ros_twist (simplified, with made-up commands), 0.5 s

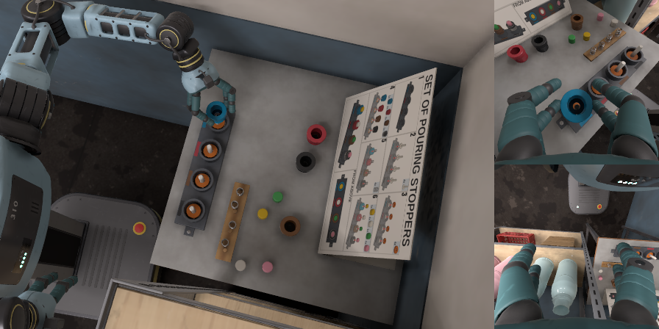R 234 -133 348, 0 0 -100, 0 100 0, 112, tips 19 -66 131, 19 66 131, -19 66 131, -19 -66 131. L 428 369 121, 48 -52 -70, -74 -68 0, 43, tips 19 30 131, 19 -29 131, -19 -31 131, -19 31 131. Base. Camera 573 -37 1295, -5 24 -97, 99 16 -1

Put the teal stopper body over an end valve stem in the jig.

right_twist: {linear: {x: 0.000, y: 0.000, z: 0.000}, angular: {x: 0.00, y: 0.00, z: 0.00}}
right_gripper: {position: 0.112}
right_thumb: {thumb_x: 0.000, thumb_y: 0.000, thumb_z: 0.000}
right_index: {index_x: 0.000, index_y: 0.000, index_z: 0.000}
right_middle: {middle_x: 0.000, middle_y: 0.000, middle_z: 0.000}
right_ring: {ring_x: 0.000, ring_y: 0.000, ring_z: 0.000}
left_twist: {linear: {x: 0.001, y: 0.001, z: -0.003}, angular: {x: 0.00, y: 0.00, z: 0.00}}
left_gripper: {position: 0.043}
left_thumb: {thumb_x: 0.000, thumb_y: 0.000, thumb_z: 0.000}
left_index: {index_x: 0.000, index_y: 0.000, index_z: 0.000}
left_middle: {middle_x: 0.000, middle_y: 0.003, middle_z: 0.000}
left_ring: {ring_x: 0.000, ring_y: -0.002, ring_z: 0.000}
cmd_vel: {linear: {x: 0.000, y: 0.000}, angular: {z: 0.000}}
